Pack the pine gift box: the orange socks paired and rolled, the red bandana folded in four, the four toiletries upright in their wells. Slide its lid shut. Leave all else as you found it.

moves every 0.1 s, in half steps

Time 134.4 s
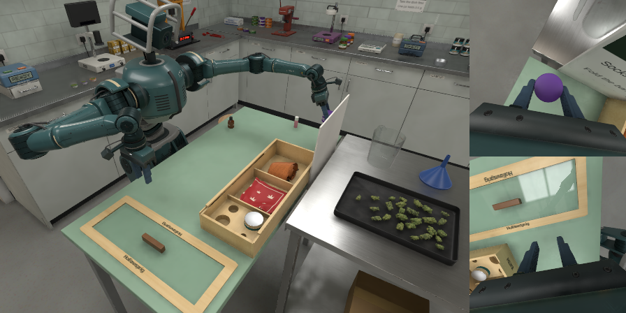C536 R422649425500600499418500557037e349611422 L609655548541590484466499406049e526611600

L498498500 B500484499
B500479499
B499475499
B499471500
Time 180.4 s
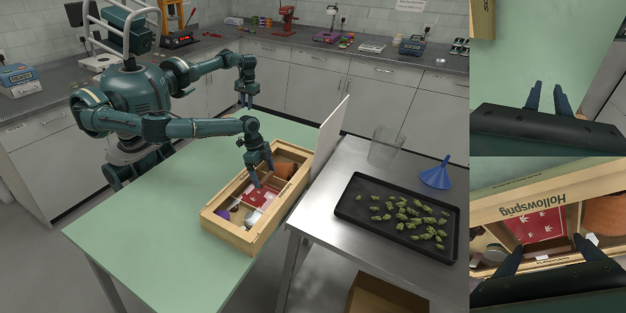C536 R526668447530593477558501582099e439607437 L512649555500600499417500556025e487613623

R514500518
R508500511
hold
hold
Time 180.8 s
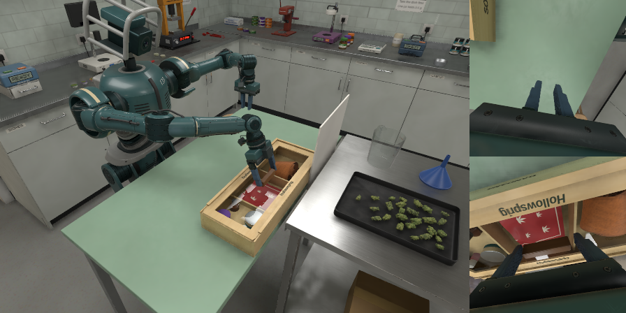C536 R528668449530593477558501581099e440608440 L512649555500600499417500556025e487613623

hold
hold
hold
R500484500500498500511
R497464496
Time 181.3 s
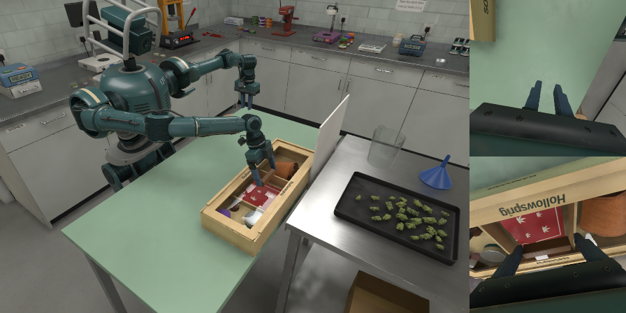C536 R528667450530593478557501582103e440607440 L512649555500600499417500556025e487613623

R494440493
R487428495500496500500
R462430504503484504500
R432440508504474507500
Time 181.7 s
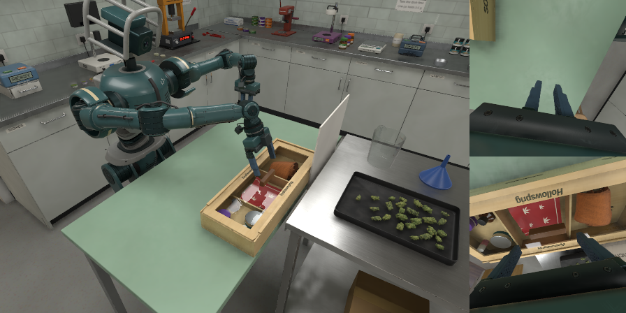C536 R524653449531593480553501585110e436599435 L512649555500600499417500556025e487613623

R411452512504466507500
R401462514502460510500
R395468517504458511500
R395470517504458511500
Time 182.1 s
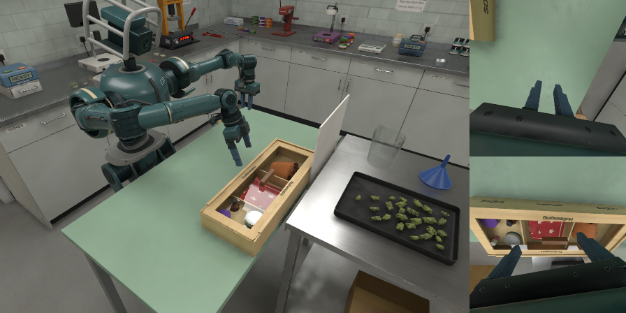C536 R503644452529595490527502596110e423592420 L512649555500600499417500556025e487613623

R401470514504460511500e438480456
R413474512502466512500
R435482509502474508500
R457488507503482505500
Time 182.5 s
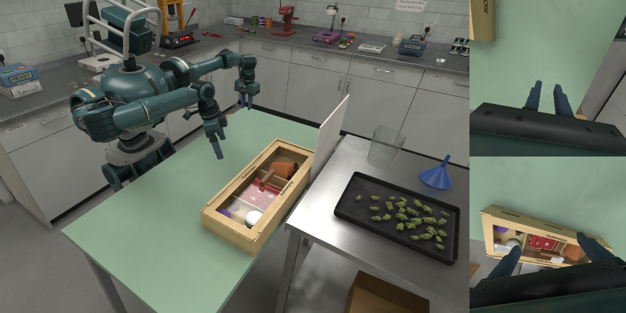C536 R485638455525597498502501600110e411589411 L512649555500600499417500556025e487613623

R478494502
R494498501500498502500
hold
hold
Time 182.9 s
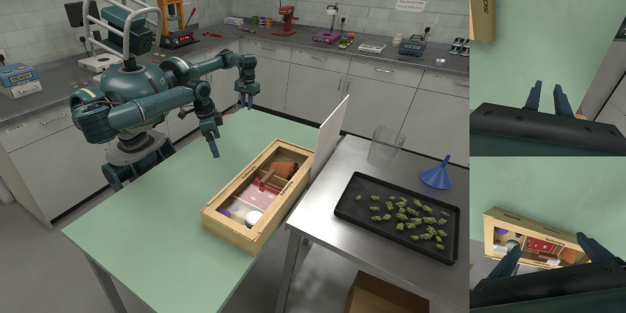C536 R482637455524597500498501600110e410589410 L512649555500600499417500556025e487613623

L500500500500500500540
L500500500500500500540
L500500500500500500540
L500500500500500500540
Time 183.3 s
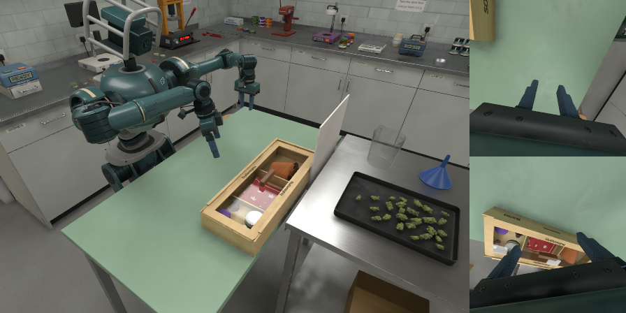C536 R482637455523597500498501600110e410589410 L512649555500600499417500556042e487613623

L500500500500500500540
L500500500500500500540
L500500500500500500540
L500500500500500500540
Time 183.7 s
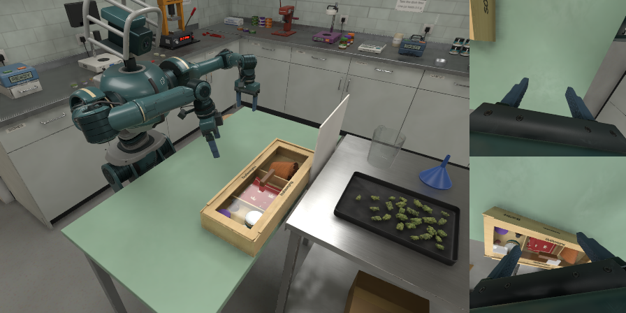C536 R482637455523597500498501600110e410589410 L512649555500600499417500556078e487613623

hold
hold
hold
hold
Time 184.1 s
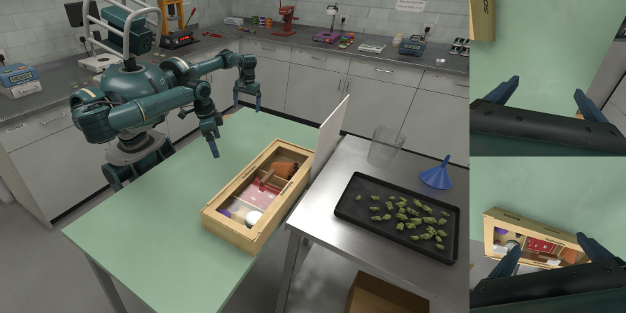C536 R482637455523597500498501600110e410589410 L512649555500600499417500556109e487613623

hold
hold
hold
hold
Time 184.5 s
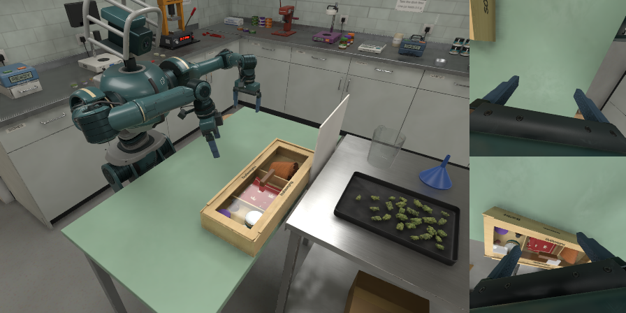C536 R482637455523597500498501600110e410589410 L512649555500600499417500556109e487613623

hold
hold
hold
hold
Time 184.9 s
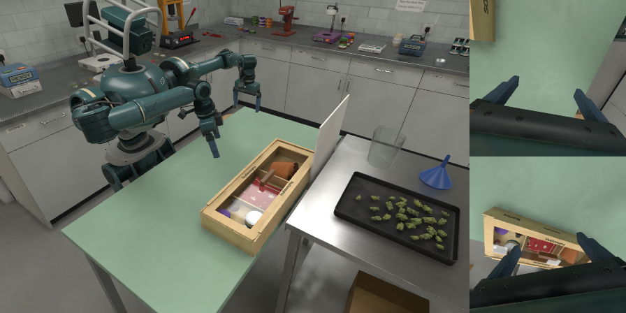C536 R482637455523597500498501600110e410589410 L512649555500600499417500556109e487613623

done
